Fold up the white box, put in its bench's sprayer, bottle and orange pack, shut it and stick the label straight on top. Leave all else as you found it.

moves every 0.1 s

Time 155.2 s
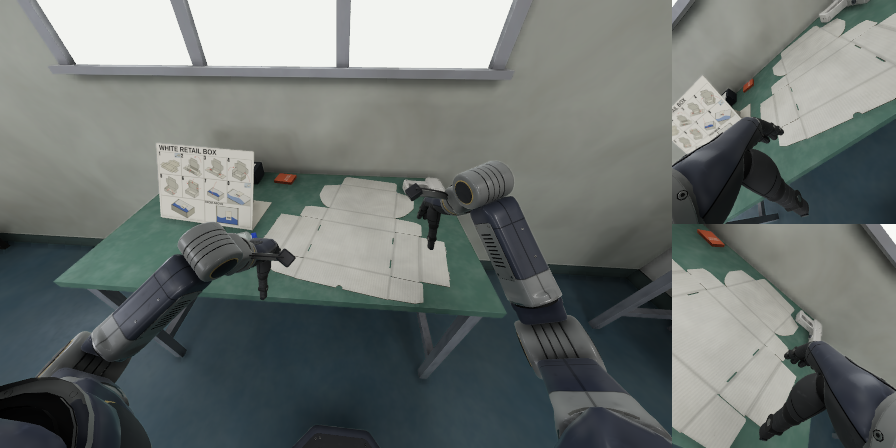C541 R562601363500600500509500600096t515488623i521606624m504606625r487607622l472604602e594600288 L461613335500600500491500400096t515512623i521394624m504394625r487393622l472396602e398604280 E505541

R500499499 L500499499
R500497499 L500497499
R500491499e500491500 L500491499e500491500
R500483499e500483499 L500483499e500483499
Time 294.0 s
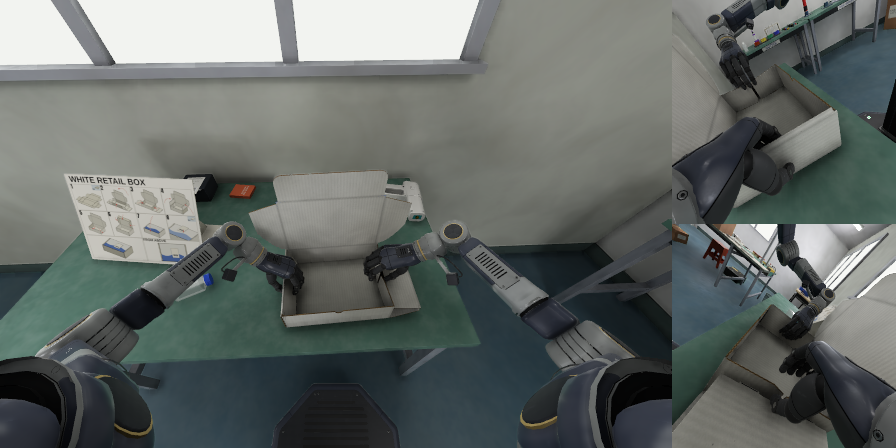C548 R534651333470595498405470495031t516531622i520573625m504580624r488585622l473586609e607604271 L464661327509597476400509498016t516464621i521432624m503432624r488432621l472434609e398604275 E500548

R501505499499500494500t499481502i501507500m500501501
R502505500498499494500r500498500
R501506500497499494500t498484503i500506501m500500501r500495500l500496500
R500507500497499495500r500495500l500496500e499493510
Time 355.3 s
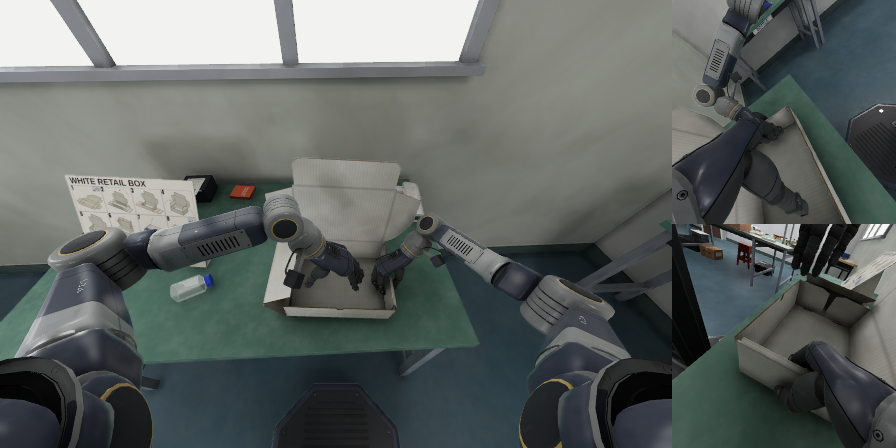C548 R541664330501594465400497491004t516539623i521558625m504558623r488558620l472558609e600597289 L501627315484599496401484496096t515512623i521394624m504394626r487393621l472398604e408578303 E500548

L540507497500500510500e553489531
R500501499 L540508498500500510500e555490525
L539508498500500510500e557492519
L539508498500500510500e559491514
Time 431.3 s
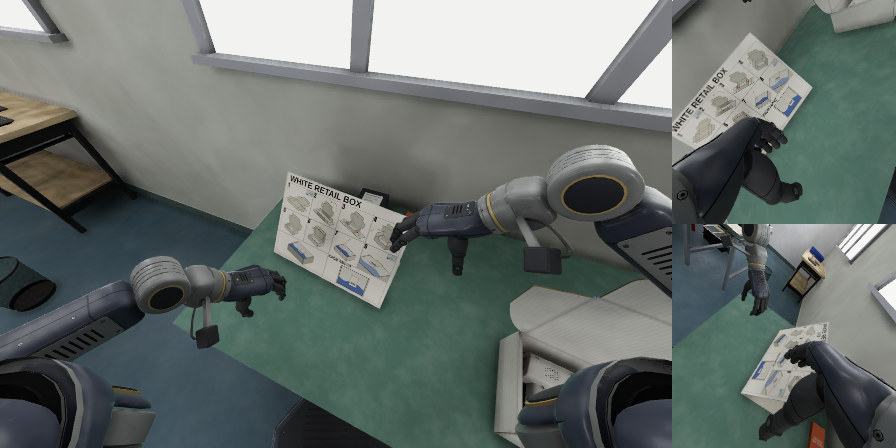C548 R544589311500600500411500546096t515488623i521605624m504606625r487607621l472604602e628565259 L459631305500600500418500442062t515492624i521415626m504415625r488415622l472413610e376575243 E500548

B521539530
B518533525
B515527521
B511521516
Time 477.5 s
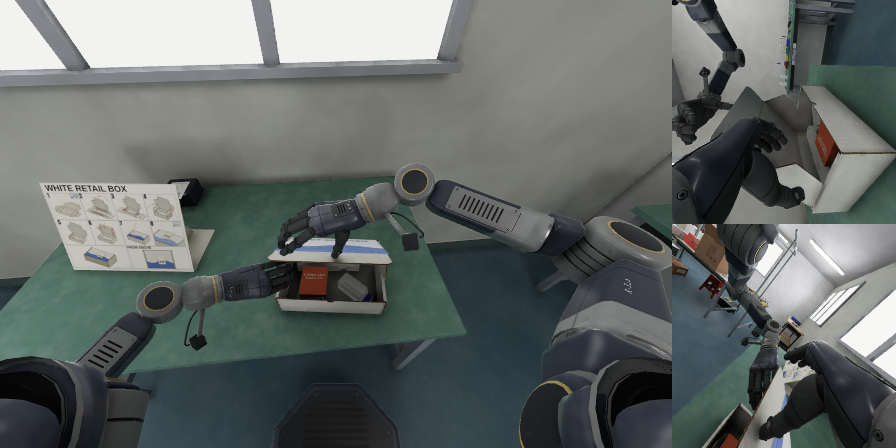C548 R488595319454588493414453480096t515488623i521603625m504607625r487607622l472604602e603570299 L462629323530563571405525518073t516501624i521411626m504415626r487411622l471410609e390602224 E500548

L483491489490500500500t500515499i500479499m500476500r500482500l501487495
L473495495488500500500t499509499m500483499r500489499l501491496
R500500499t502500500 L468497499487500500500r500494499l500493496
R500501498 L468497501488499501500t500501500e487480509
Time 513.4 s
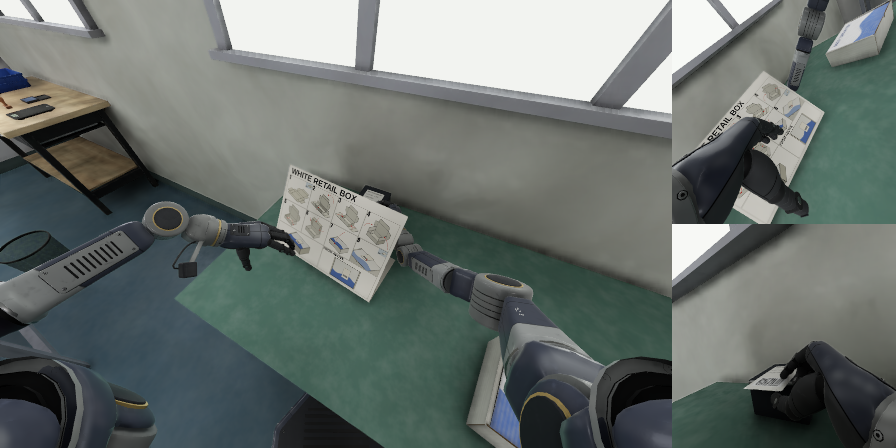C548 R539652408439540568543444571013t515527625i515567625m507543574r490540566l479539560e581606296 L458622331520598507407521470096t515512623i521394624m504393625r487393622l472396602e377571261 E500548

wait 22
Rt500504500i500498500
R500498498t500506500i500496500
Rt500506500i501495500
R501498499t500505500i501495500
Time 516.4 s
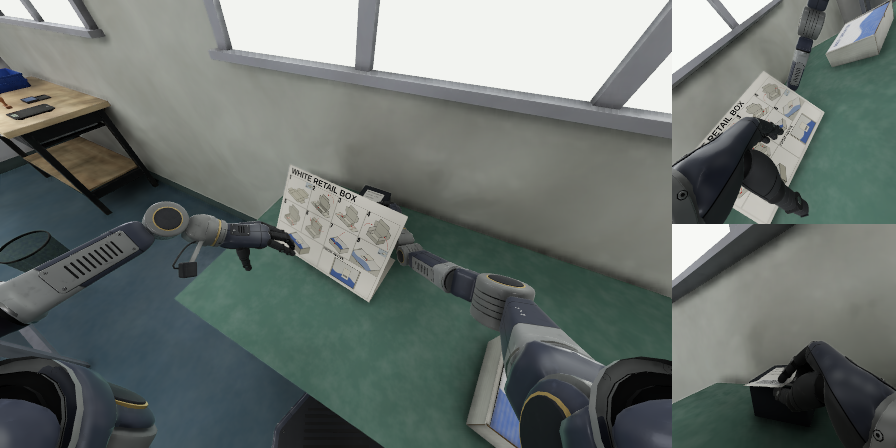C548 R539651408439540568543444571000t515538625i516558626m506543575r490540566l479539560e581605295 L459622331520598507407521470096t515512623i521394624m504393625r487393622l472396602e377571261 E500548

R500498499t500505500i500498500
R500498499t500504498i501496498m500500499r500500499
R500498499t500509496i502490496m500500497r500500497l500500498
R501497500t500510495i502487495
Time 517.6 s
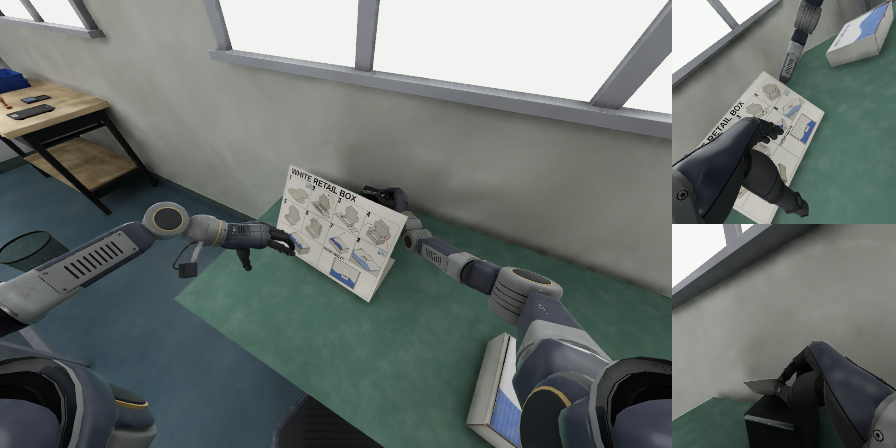C548 R543637413439540568543444571000t516542623i516554625m507544566r491540558l479540553e589600295 L458622331520598507407521470096t515512623i521394624m504393625r487393622l472396602e377571261 E500548

R511478503i501495498r499502500e511490500
R516480498r499502500e515491496
R523485490e520493489
R530490483e524494484
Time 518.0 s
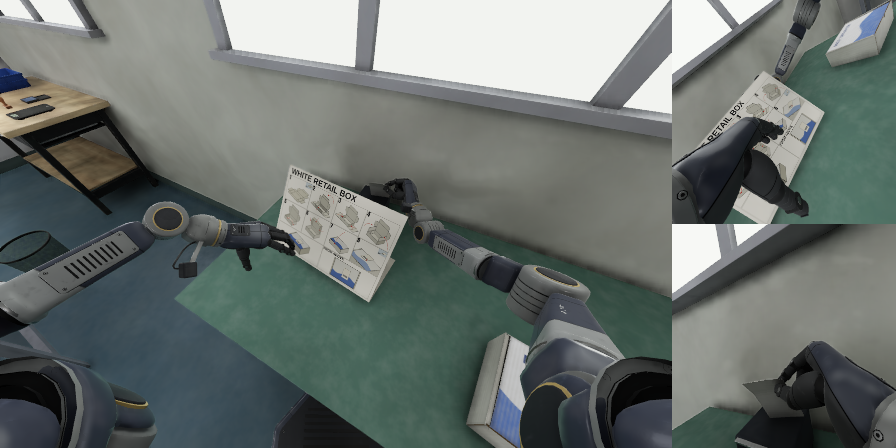C548 R550629412439540568543444571000t516542624i516554625m507545565r490542558l479541553e597596293 L459622331520598507407521470096t515512623i521394624m504393625r487393622l472396602e377571261 E500548

R533492480e526491481
R532492479e524491481
R529493477e523492479
R527494474e522492477
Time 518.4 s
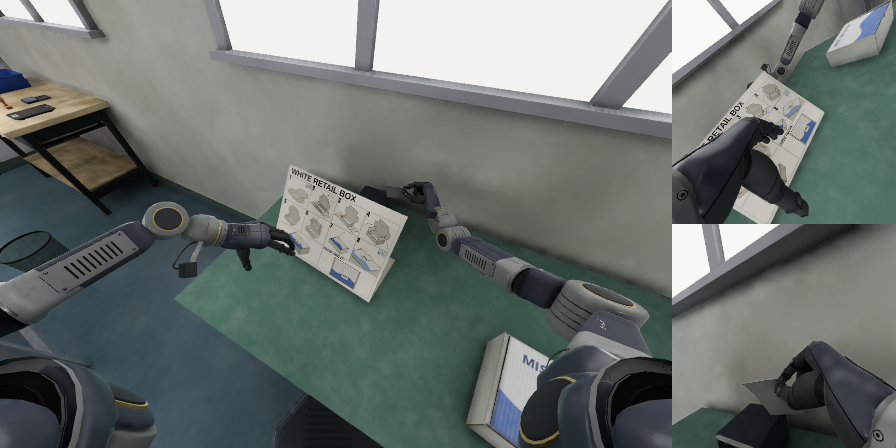C548 R564625403439540569543444571000t516542624i516554625m507545565r490542558l479541553e608593283 L458622331520598507407521470096t515512623i521394624m504393625r487393622l472396602e377571261 E500548

R522495468e521494472
R518495464e520495468
R513496467t500504499e515498471
R509497474t500506498i501494498r500500499l500501499e510498478
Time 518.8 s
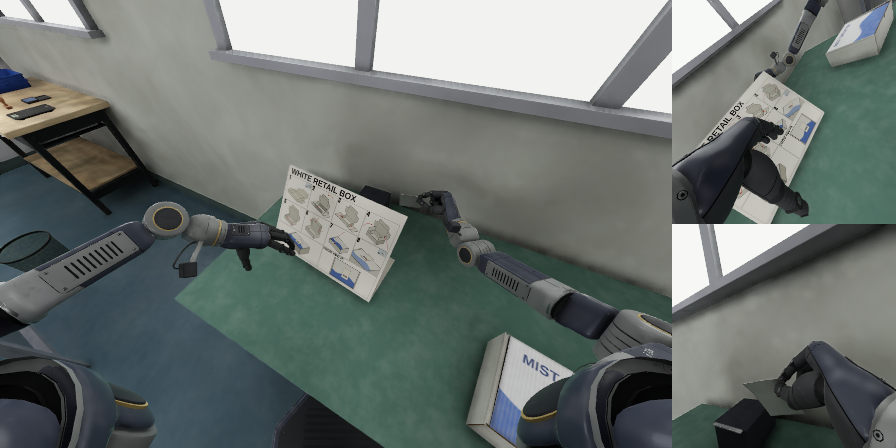C548 R572624389439540569543444571000t516542624i516554625m507545565r490542558l479541553e617591269 L458622331520598507407521470096t515512623i521394624m504393625r487393622l472396602e377571261 E500548

R505499483t500504499i501495499m500500499e506497487
R503499490t499503499i501496499e504498494
R501499495i501495498e502499498
Rt499504499m500500501e500499501
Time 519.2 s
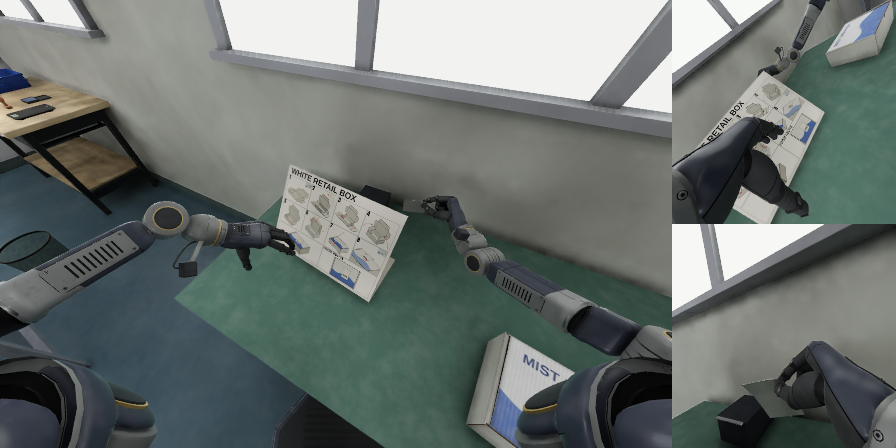C548 R574623384439540569543444571000t516542624i517554625m507545564r490542557l478542552e619590264 L458622331520598507407521470096t515512623i521394624m504393625r487393622l472396602e377571261 E500548

Rl500500501
hold
hold
B499499498
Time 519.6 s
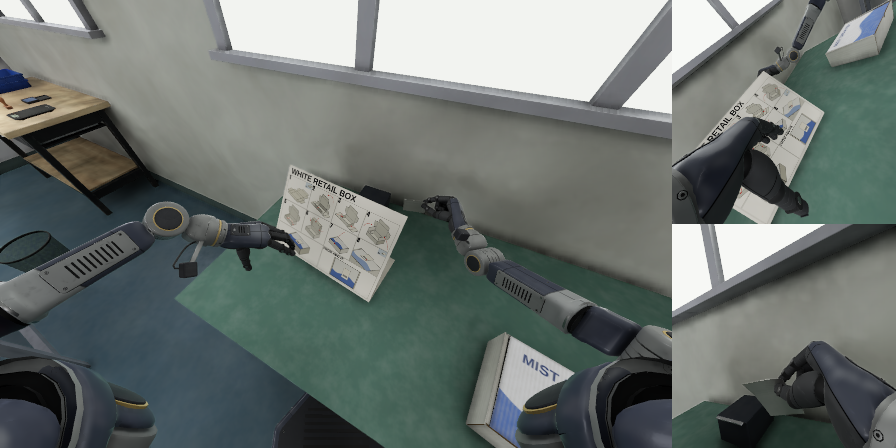C548 R574623384439540568543444571000t516543624i517554625m507545565r490542557l478542553e619590264 L458622331520598507407521470096t515512623i521394624m504393625r487393622l472396602e377571261 E500548

B495494490
B490486479
R503499497501500501500 B484478468
B479471457
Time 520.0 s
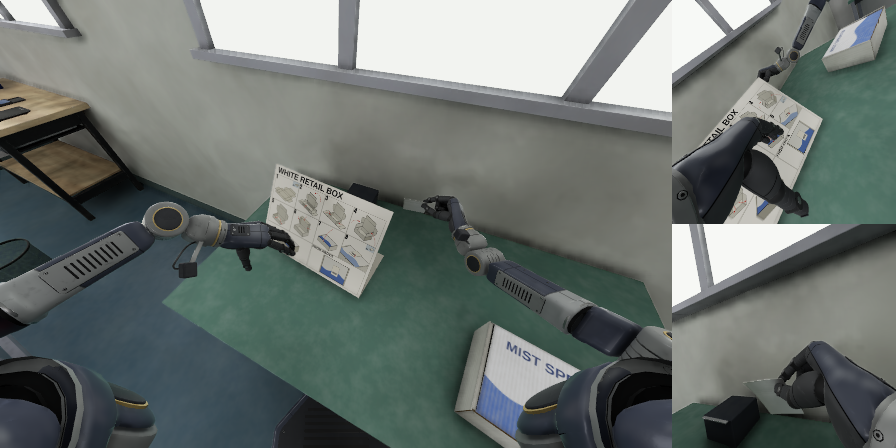C548 R575623384439540569543444571000t516543624i517554625m507545565r490542557l478542553e620590263 L459622330520598506407521470096t515512623i521394624m504393625r487393622l472396602e378571260 E500548

B473465447
B469461439
B466458434
B464455429
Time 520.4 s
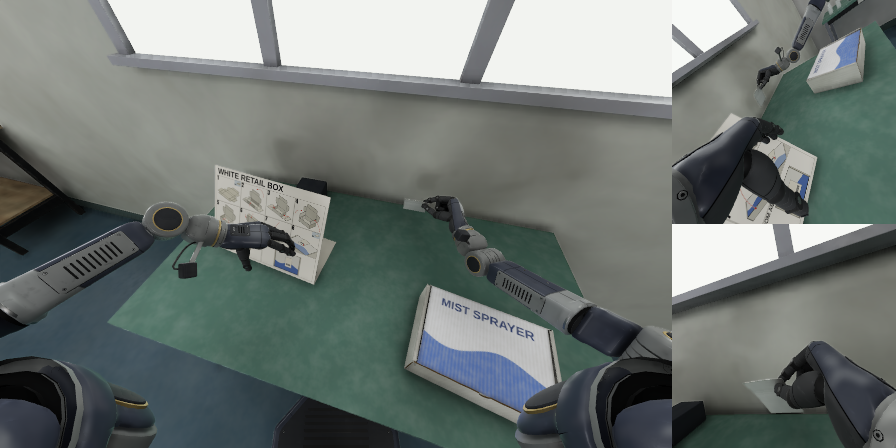C548 R574624384439539569543444571000t516543624i517554625m507545565r490542557l478542553e619590263 L458622330520598506407521470096t515512623i521394624m504393625r487393622l472396602e377571260 E500548

B462453425
B461452424
B461452425
B463454428
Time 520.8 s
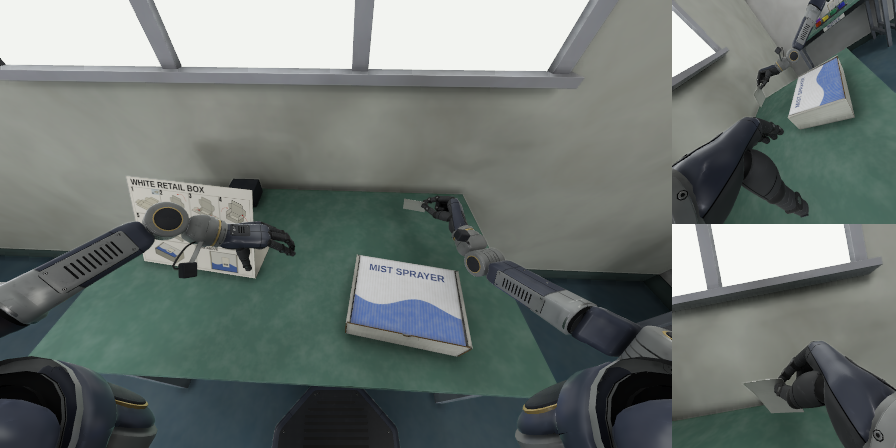C548 R574624384438539569543444571000t516543624i517554625m507545565r490542557l478542553e618590264 L458622330520598506407521470096t515512623i521394624m504393625r487393622l472396602e376571260 E500548

B465457432
B469461438
B473465445
B478471454
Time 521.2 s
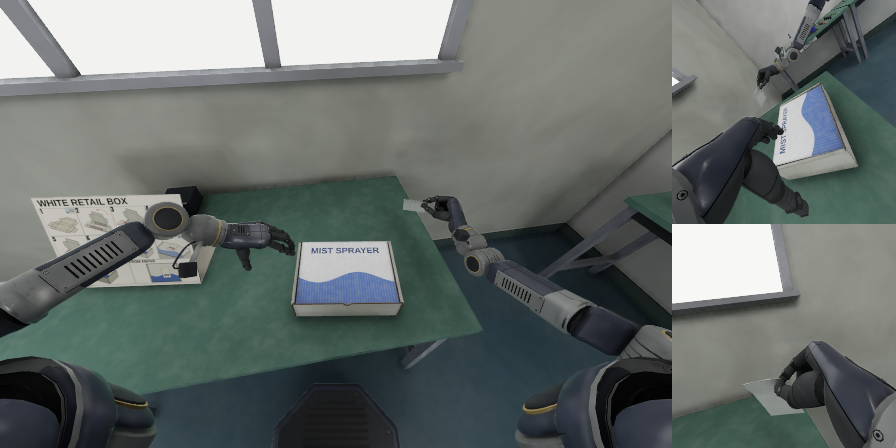C548 R574623384438539569543444571000t516543624i517554625m507545565r490542557l478542553e618590265 L458622331519598507407521470096t515512623i521394624m504393625r487393622l472396602e376571261 E500548

B483477465
B488484476
B494492488
hold
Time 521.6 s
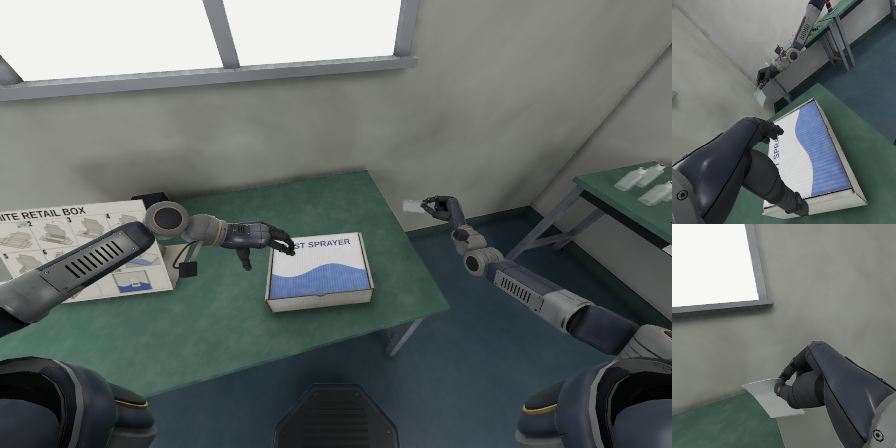C548 R573624385438539569543444571000t516543624i517554625m507545565r490542557l478542553e617590265 L458622331519598507407520470096t515512623i521394624m504393625r487393622l472396602e375571262 E500548

hold
hold
hold
hold
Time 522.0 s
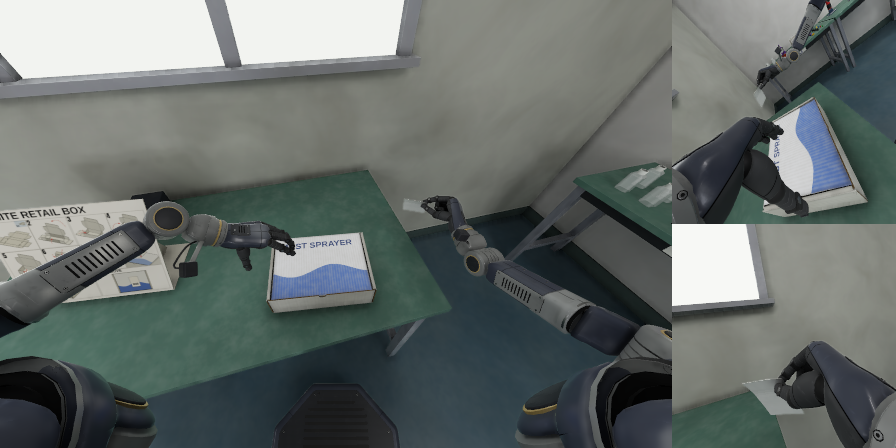C548 R574624384439539569543444571000t516543624i517554625m507545565r490542557l478542553e619590264 L459622331520598506407521470096t515512623i521394624m504393625r487393622l472396602e377571261 E500548

hold
hold
hold
hold
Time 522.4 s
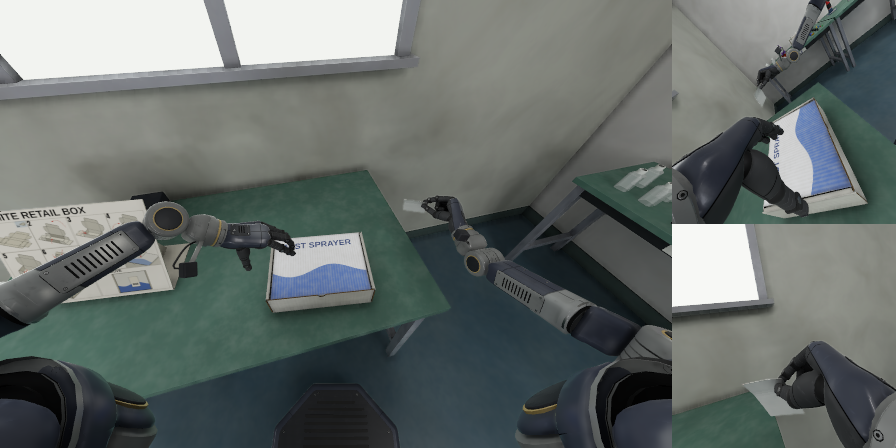C548 R574624384439539569543444571000t516543624i517554625m507545565r490542557l478542553e619590264 L458622331520598507407521470096t515512623i521394624m504393625r487393622l472396602e377571261 E500548

hold
hold
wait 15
Rt500504499r500500501
hold
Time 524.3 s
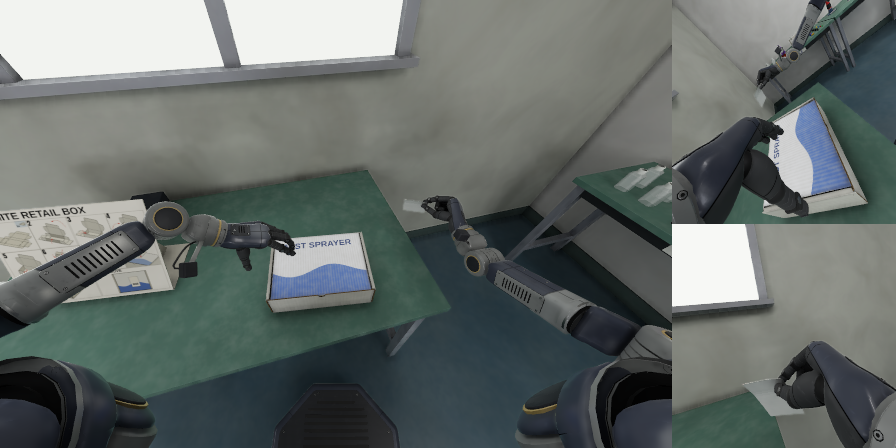C548 R574623384439539569543444571000t516543624i517554625m507545565r490542558l478542553e619590264 L458622331520598507407521470096t515512623i521394624m504393625r487393622l472396602e377571261 E500548

hold
hold
hold
R481492489501495499500 L508500508501498499500
R462485480502489498500 L515501518501497498500
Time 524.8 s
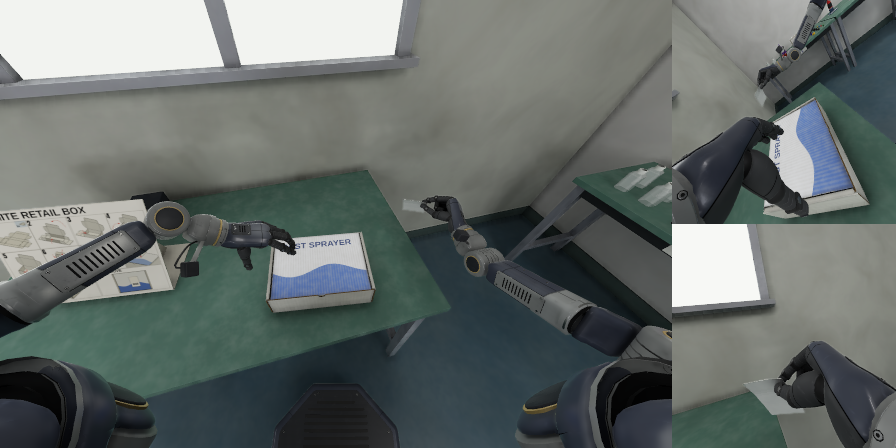C548 R571622382437539567540443572000t516543624i517555625m507545565r490542558l478542553e619590264 L460622332520598507407522469096t515512623i521394624m504393625r487393622l472396602e377571263 E500548

R456484477503487497500e504491500 L517502521501497497500
R455486477503488497500t500505498i500493498r500500499e503492503 L517502521501496497500
R454490477503488498500t501507497i501492497m500500499l501500499 L518502521501496498500
R454493476503488498500t500505498i501493498 L518502521502496498500e510502522
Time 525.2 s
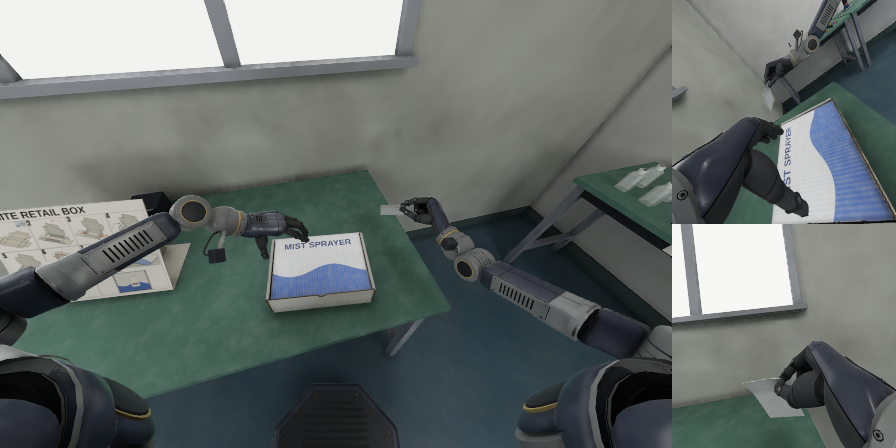C548 R550616372427539556524439575000t516543624i516554625m507545565r490542558l478541553e620587264 L468623342524597509410525465096t515512623i521394624m504393625r487393622l472396602e381573273 E500548

R454496476503489498500t500503499i501495499r500501499 L517502521502497497500e511502521
R453499476502489498500t500504499 L517502521502497497500e512505520
R453500476502489498500i501495498 L517501521502496497500
R453501477503489498500m500500501r500499501 L517501520501496497500
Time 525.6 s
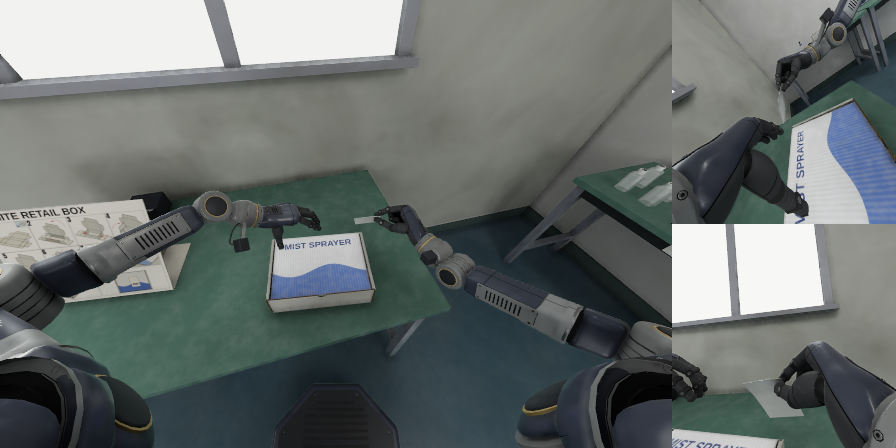C548 R529616361420540544509435576000t516542624i517554625m507545564r490543557l479542552e618591266 L476624352527595513413530461096t515512623i521394624m504393625r487393622l472396602e386575281 E500548

R453501477503489498500 L517502520501496497500
R453502476502489497500 L518502521502496497500
R454503476502489498500e488509516 L518501521502496498500e515502519
R457505477502490498500e486508518 L517501521502497498500e516501519
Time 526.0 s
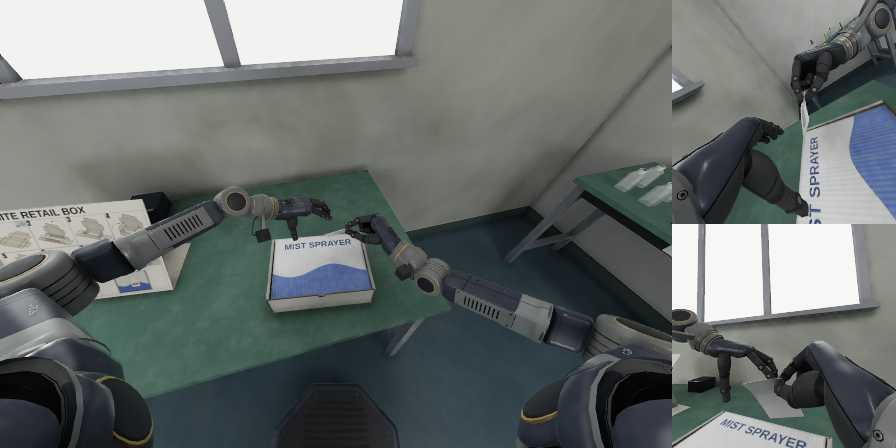C548 R508617351415542532495432574000t516543624i517554625m507545565r490542558l479542552e613596271 L484625362530594516417534456096t515512623i521394624m504393625r487393622l472396602e392577289 E500548

R470515483502493498500e488507514 L517501521502497497500
R486524489e490506510 L517502519501496497500
R496524492500499500500e494505505 L511504509
R501519493 L505504500
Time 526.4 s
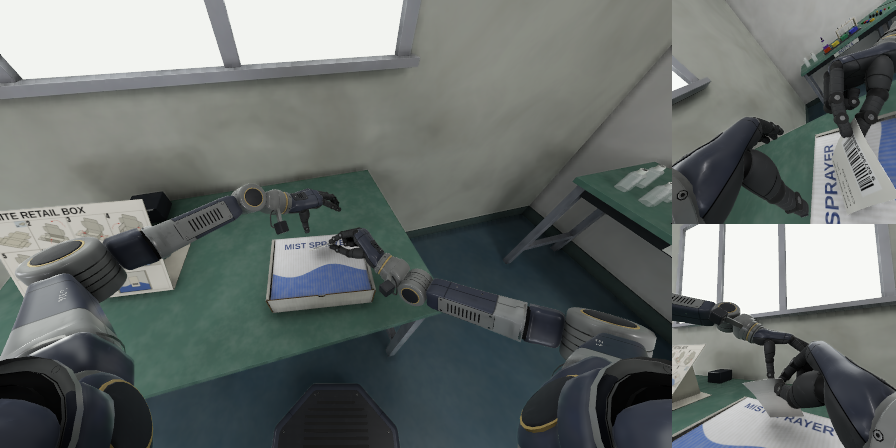C548 R500626345414543527489431572000t516543624i517554625m507545565r490542558l479542552e609599275 L490626370532593518420537453096t515512623i521394624m504393625r487393622l472396602e398579295 E500548

R501515492 L502505496
R501514492 L501505495
R501513492 L501505496
R502512493 L502505496
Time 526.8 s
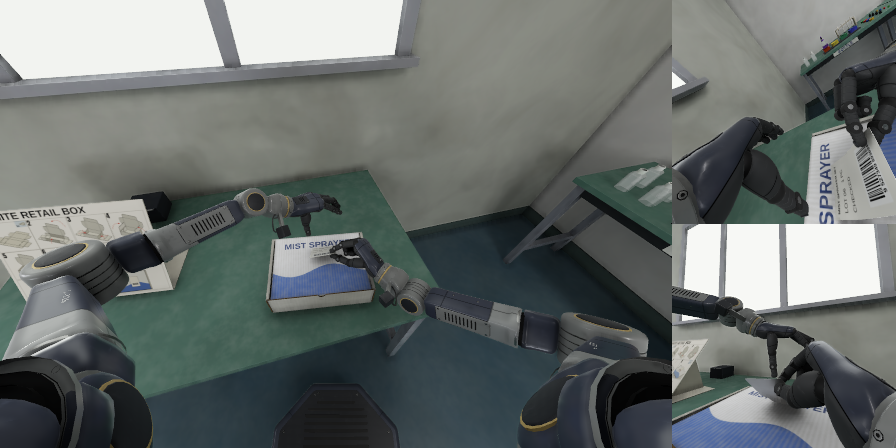C548 R500633342414543527489431572000t516543624i517554625m507545565r490542558l479542552e608601274 L491629369532593519420537453096t515512623i521394624m504393625r487393622l472396602e399580295 E500548

R502509493 L502505497
R501507495 L501503497
R500505496 L501502497
R500502497
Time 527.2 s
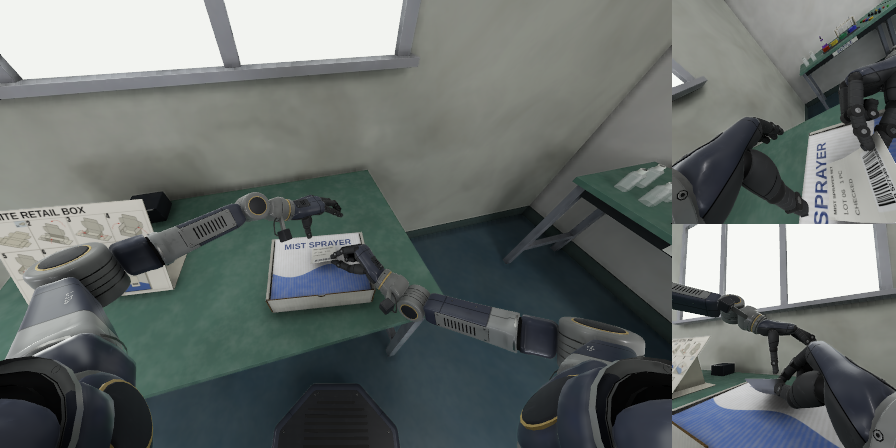C548 R501636340414543527489431572000t516543624i517554625m507545565r490542558l479542552e608602273 L492631368532593519420537453096t515512623i521394624m504393625r487393622l472396602e399581294 E500548

hold
hold
hold
hold
hold
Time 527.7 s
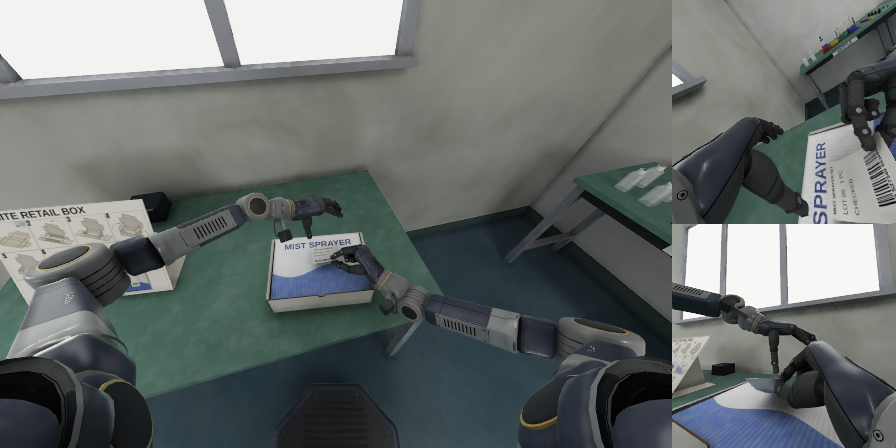C548 R501636340414543527489432572000t516543624i517554625m507545565r490542558l479542552e608602273 L492631368532593519420537453096t515512623i521394624m504393625r487393622l472396602e399581294 E500548

hold
R500500499 L501498499
hold
hold
hold
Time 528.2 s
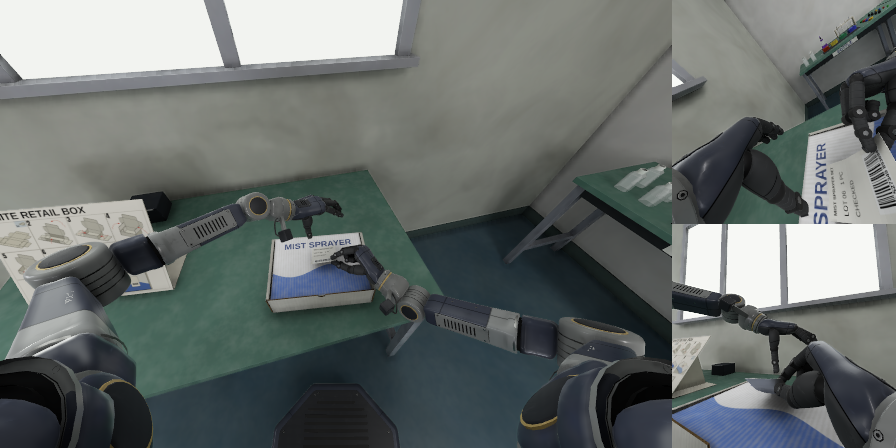C548 R501637340414543527489432572000t516543624i517554625m507545565r490542558l479542552e608602273 L492630368532593519420537453096t515512623i521394624m504393625r487393622l472396602e399581295 E500548

hold
hold
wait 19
L507505496
R499499499 L515510493
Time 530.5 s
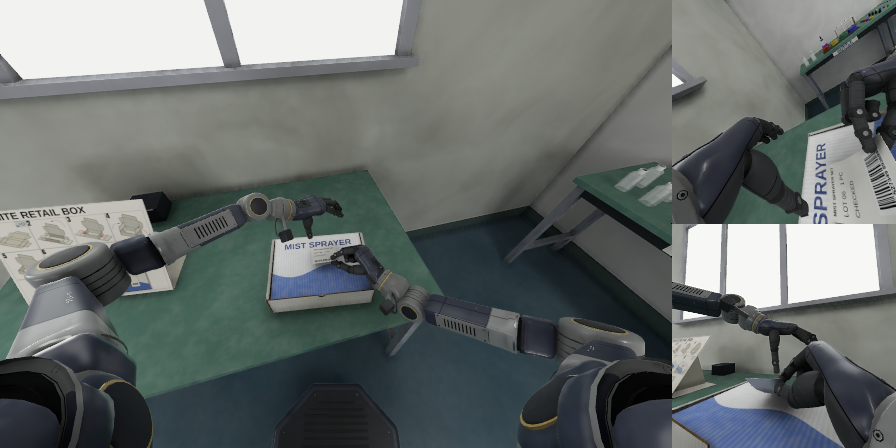C548 R501637340414543527489432572000t516543624i517554625m507545565r490542558l479542552e608602273 L493631368532593519420537453096t515512623i521394624m504393625r487393622l472396602e399581295 E500548

R499499500500501500500 L518512492
L517512492
R500503498500501500500 L516512491e508499507
R500506497499501500500 L514511491e508499507
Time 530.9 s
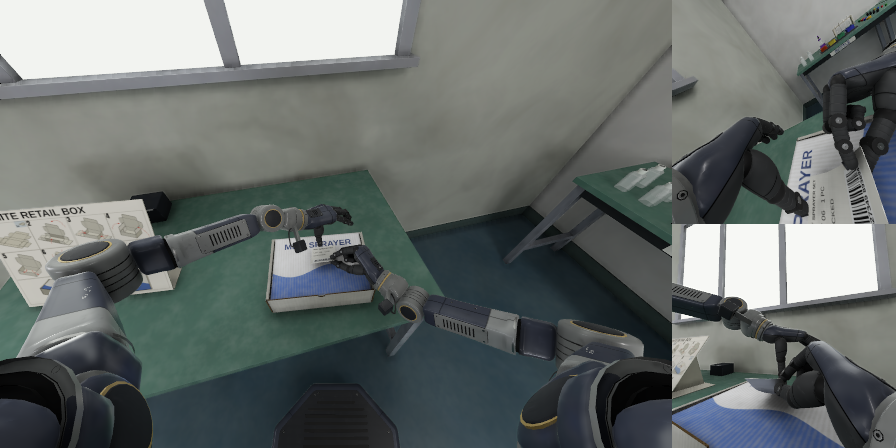C548 R500637340414543528489432572000t516543624i517554625m507545565r490542558l479542552e607603272 L501637364532593519420537453096t515512623i521394624m504393625r487393622l472396602e403582298 E500548

R500507498 L508510494e506504503
R500507498499500500500 L502510497e504509499
R500507497498500500500 L500510499e503510498
R500506498 L500509499
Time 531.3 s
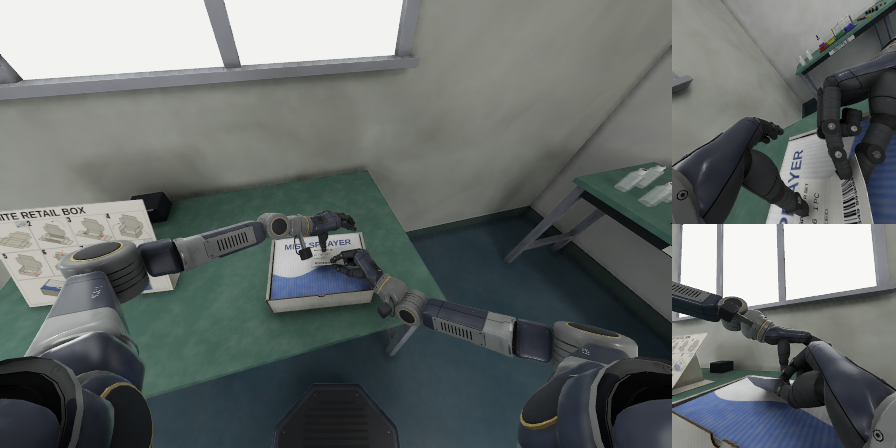C548 R501641339414543527490433574000t516543624i517554625m507545565r490542558l479542552e607604272 L503641363533593519420538453096t515513623i521394624m504393625r487393622l472396602e404584299 E500548

R500504499 L499508499
hold
hold
hold
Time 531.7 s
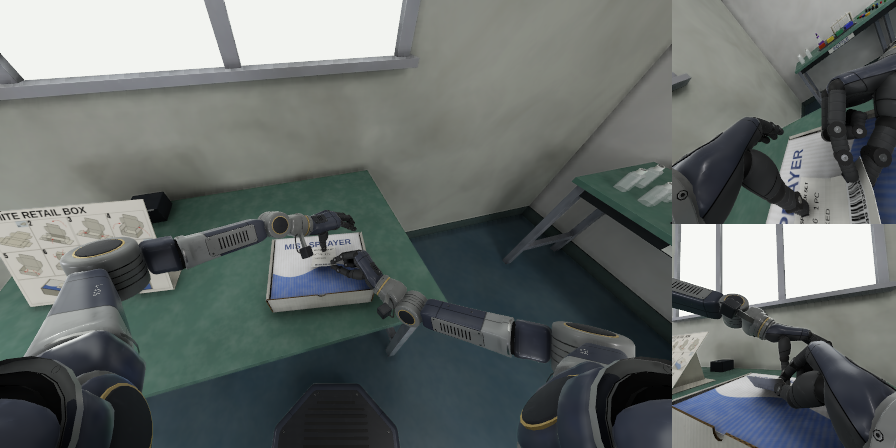C548 R501642340414543527490434574000t516543624i517554625m507545565r490542558l479542552e606605273 L503642364531593518420536452096t516513623i521394624m504393625r487393622l472396602e405583300 E500548

hold
hold
Lt499499500
hold
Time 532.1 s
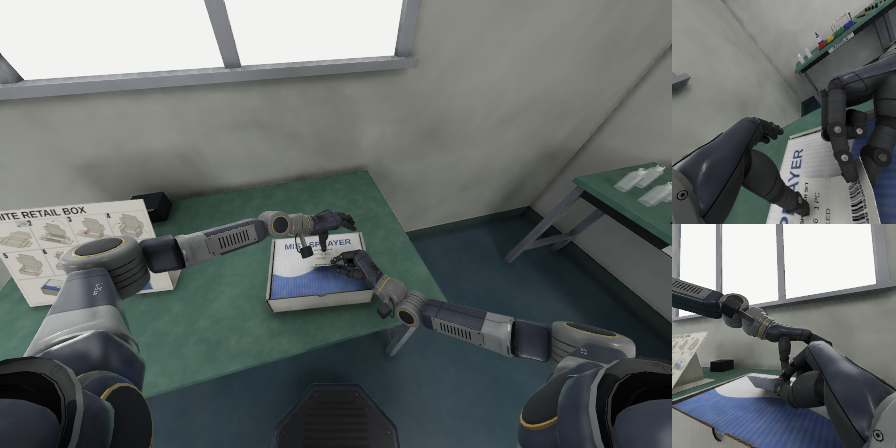C548 R501642340414543527490434574000t516543624i517554625m507545565r490542558l479542552e606604273 L503642364531593518420536452096t516512623i521394624m504393625r487393622l472396602e405582300 E500548

Lt498499500
R499500499499500499500 L500506498
R499501499498500499500 L500500498
R500502499496500500500 L500493497
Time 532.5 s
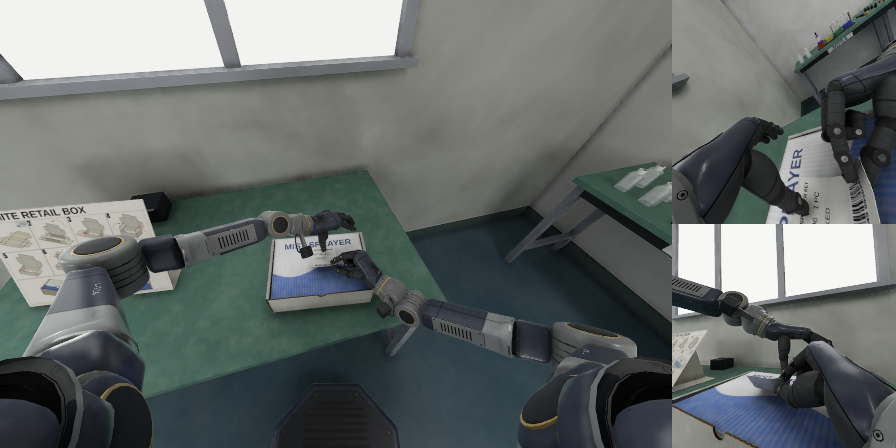C548 R501642339414545526490436576000t516543624i517554625m507545565r490542558l479542552e606604272 L503641364531594518419535453096t515512623i521394624m504393625r487393622l472396602e405582300 E500548

R500502499496500500500 L501489492
R500502498496500499500 L501489484
R500503497496500499500 L502493478t501501500e494477503
R500503498496500500500 L503498477
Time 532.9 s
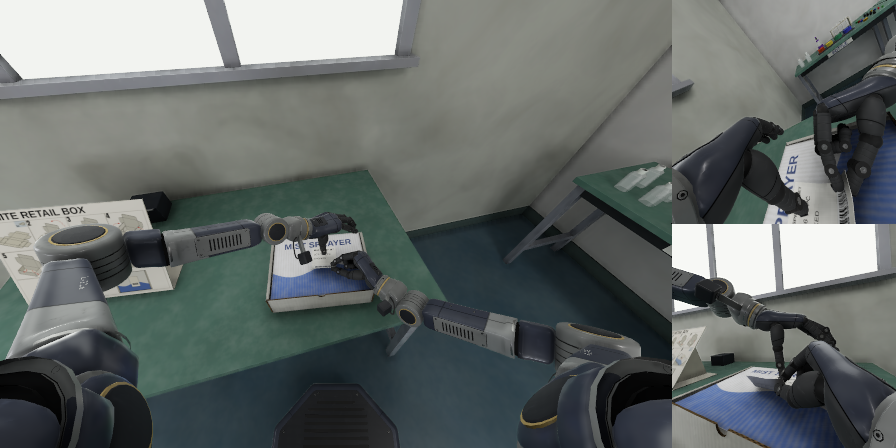C548 R501643338415547523489441580000t516543624i517554625m507545565r490542558l479542552e607604271 L504638357532593519420537453096t515512623i521394624m504393625r487393622l472396602e402575300 E500548

R500502499496500500500 L502505485
R500501501497500499500 L501511494
R500501501498500499500 L500513498
R499500500498500500500t499504498l500499501 L500511499
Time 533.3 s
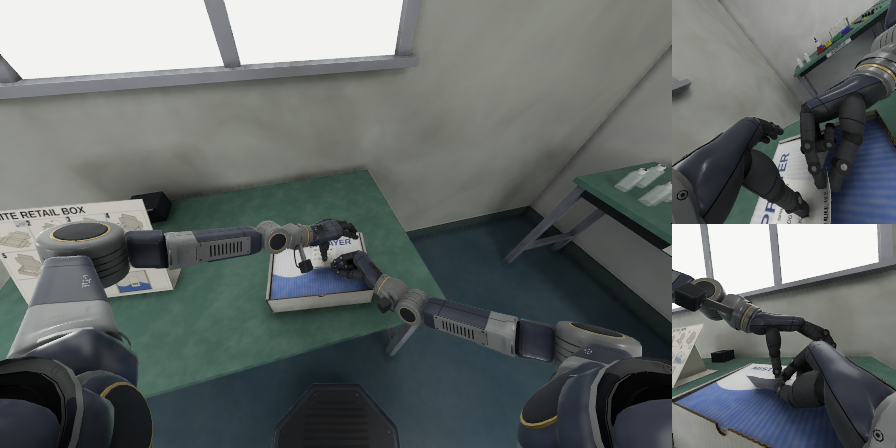C548 R501644339415548521489445582000t516542624i517554625m507545565r490542558l479541552e607604272 L504641355533593519420538453096t515513623i521394624m504394625r487393622l472396602e402574301 E500548

R500500500 L500509498
Rt500505498i501494498 L500508498t499499500
R500499500t501507498i501493498m500500499r500501499l500501499
Rt501508497i501492497 Lt499499500
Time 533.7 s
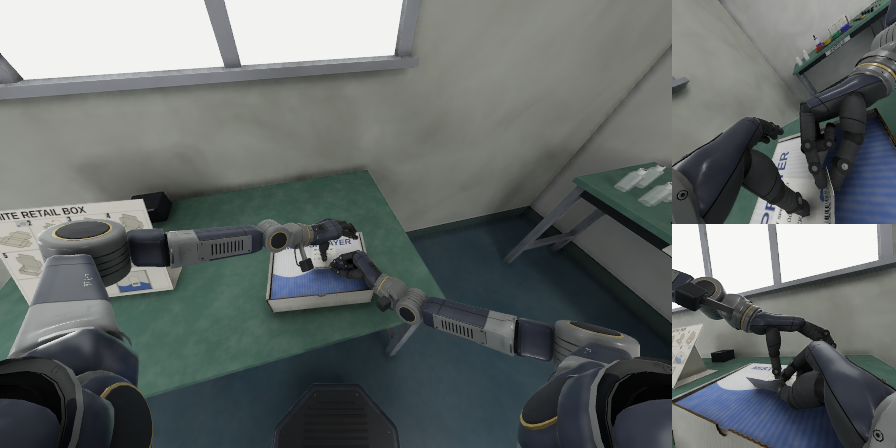C548 R500644339415548521489445583000t515542624i517554625m507545565r490542558l478541552e607604273 L504642355531593518420536452096t516513623i521394624m504394625r487393622l472396602e403573301 E500548

Rt501507498i501493498m500500498r500501498
Rt501505498i501495498m500500499r500500499 Lt498499500
hold
Rt500503499i500497499 Lt497499500
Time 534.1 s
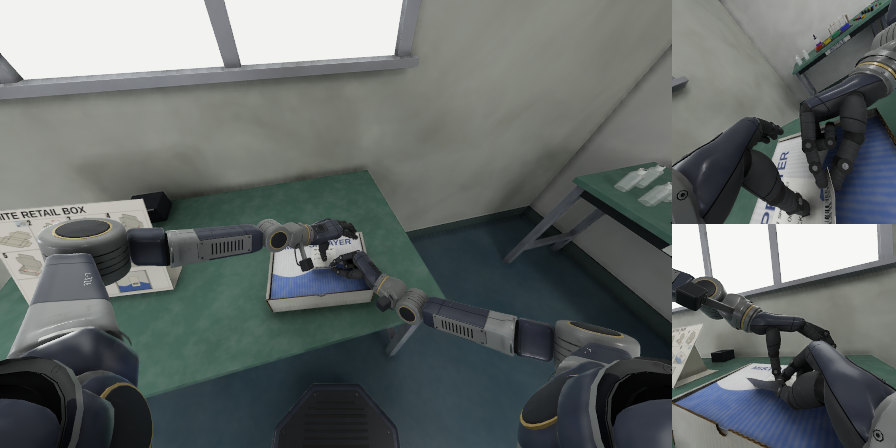C548 R500644339415548521489445583000t515542624i517554625m507545564r490543557l478542552e607604272 L504642355531593518420536452096t517513623i521394624m504394625r487393622l472396602e403573302 E500548

Rt500501500i500499500
R500498500t500499500i500501500 L501508497t496498500
R500498500t500498500i500502500 L501509497
R500498500t501497500i500504500 L501510497
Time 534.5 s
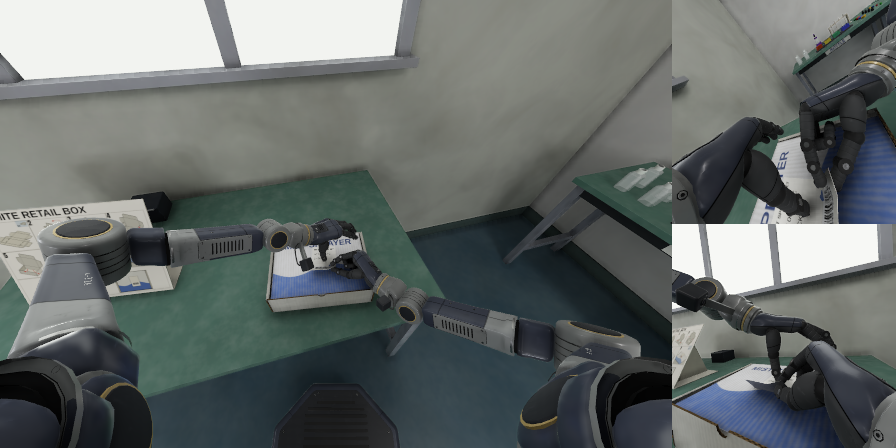C548 R500644340415548521489445583000t514539624i516555625m507545564r490543557l478542552e607604273 L504642356531594517420535452096t516513622i521394624m504394625r487393622l472396602e403573302 E500548

R500498500t501497500i499505500 L501511497t496497500
R501498499t501491500i499507500m500500502r500498503l500500502 L501511497t496497500
R504498496t501491499i499506500m500499507r500498507l501498505 Lt495496500
R507498493t502492499m500500505l500499503 Lt495495501
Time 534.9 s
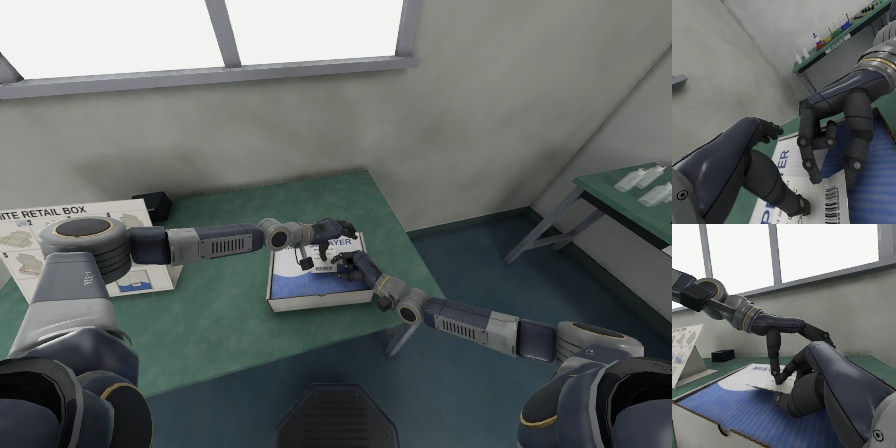C548 R501644339415548521489445583009t512529624i515562625m507544568r490540561l478540555e608603272 L504642356530594517420534451096t518512622i521394624m504394625r487393622l472396602e404572302 E500548

R509497490m500500503r500499503l501498504 Lt494495501
R511496488t505497499m499500502r500500502 Lt492496501
R512495488t506497500r500500502l501499503 Lt490496500
R512496487t507497500m500500502r500500502l500500502 Lt487497500
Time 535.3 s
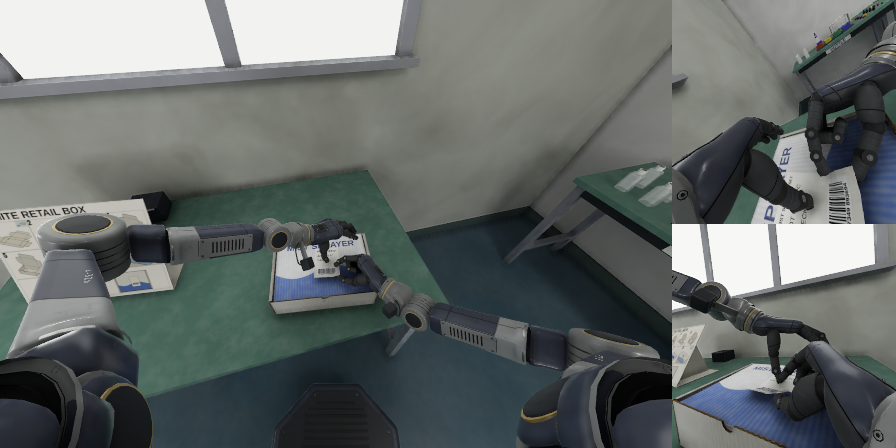C548 R504644335415548521489445583010t511529623i515564625m506544570r490540565l479539558e610602269 L504642355531594516420535451096t524508623i521394624m504394625r487393622l472396602e404571303 E500548

R512496487m500500502r500500502
R510496488t509498500m500500502l500500501 Lt484499499
R507496491t509498501m500500502 Lt483500499
Rt510498501m500500502 Lt482500498
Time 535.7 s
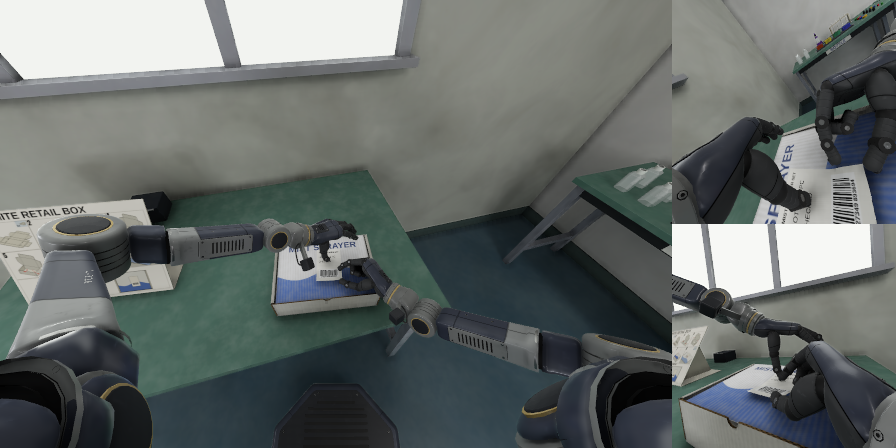C548 R507642332415548521489445582011t519528624i515564625m506544573r490540566l479539560e612601267 L504642355531594517420535451096t520505624i521394624m504394625r487393622l472396602e404572303 E500548

Rt501501500 Lt482501498
Rt496502500 Lt483500498
Rt495502500m500500501
hold
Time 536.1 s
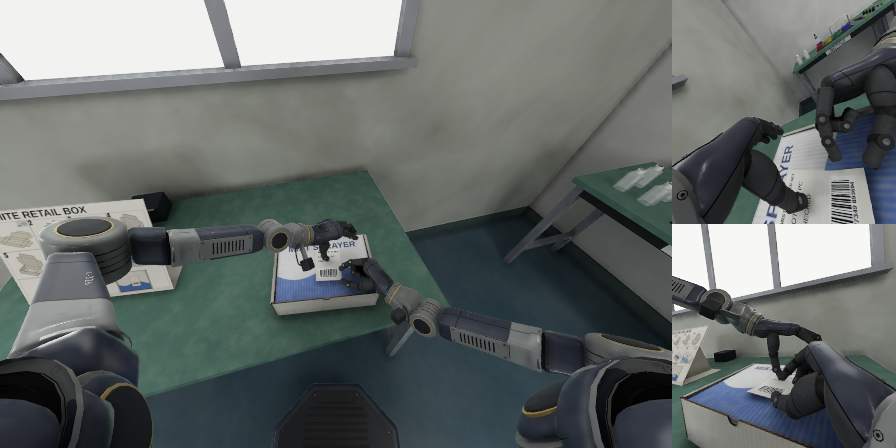C548 R507642332415548521489445583010t516529624i515564625m506544574r490540566l479539560e613600267 L504642355531594517420535451096t516505623i521394624m504394625r487393622l472396602e403573303 E500548

R499501501 Lt486500499
R499502503
R498502503
R498501502 Lt491501499
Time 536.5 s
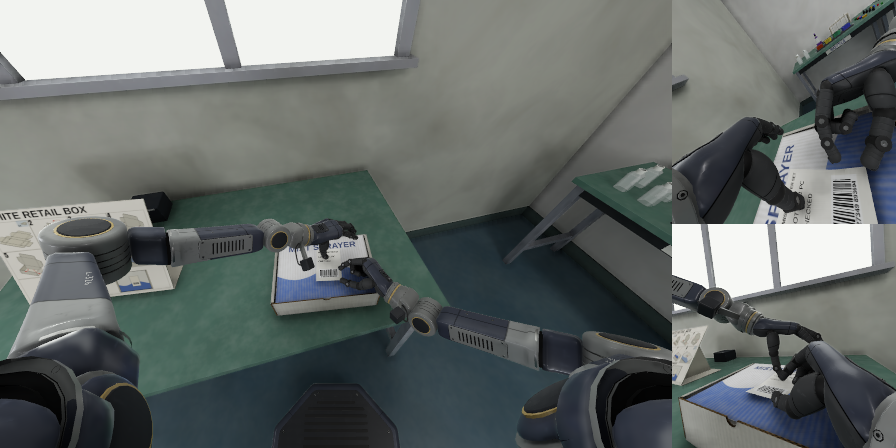C548 R506643333415548521489445583009t515530624i515564625m506544574r490540566l479539560e612600268 L504642356531594517420535451096t512505624i521394624m504394625r487393622l472396602e403572303 E500548

Re500497504 Lt492501499
Lt493501499
hold
Lt494501499
hold
Lt493502498
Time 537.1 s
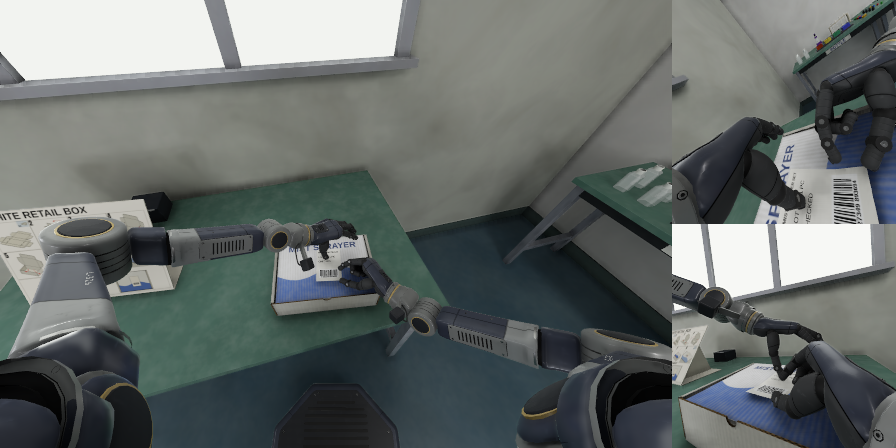C548 R506643333415548521489445583009t515530624i515564625m506544574r490540566l479539560e612599269 L504642356531594517420535452096t514505624i521394624m504394625r487393622l472396602e403573303 E500548

Lt494502498
Lt493502499
Lt495502499
Lt499503499
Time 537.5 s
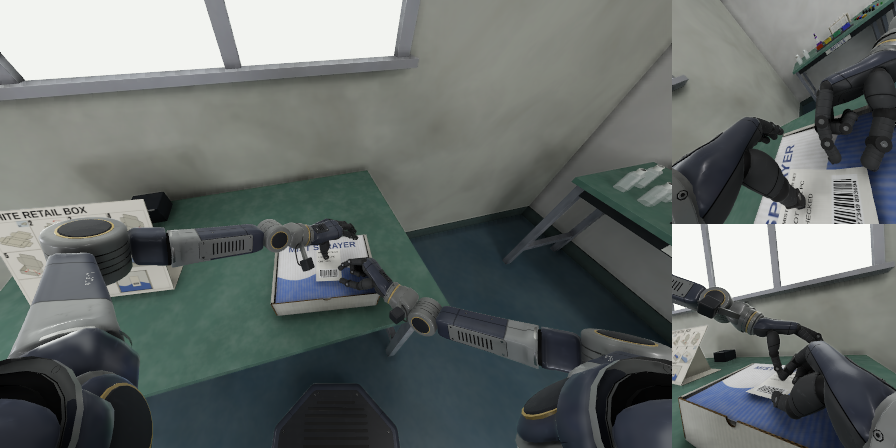C548 R506643333415548521489445583009t515530624i515564625m506544574r490540566l479539560e612599269 L504642356531594517420535452096t514505624i521394624m504394625r487393622l472396602e403573303 E500548

Lt498503499
Lt500503499
hold
Lt497503499
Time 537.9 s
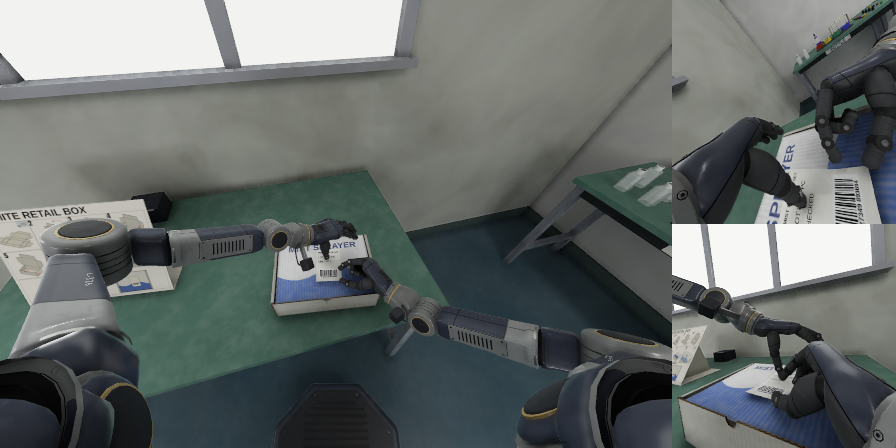C548 R506643333415548521489445583009t515530624i515564625m506544574r490540566l479539560e612599268 L504642356531594518420535452096t516505624i521394624m504394625r487393622l472396602e403573302 E500548

Lt497503499
hold
Lt501505499
Lt497504499
Lt497505498
Lt498505498
Lt499506498
Lt501507498
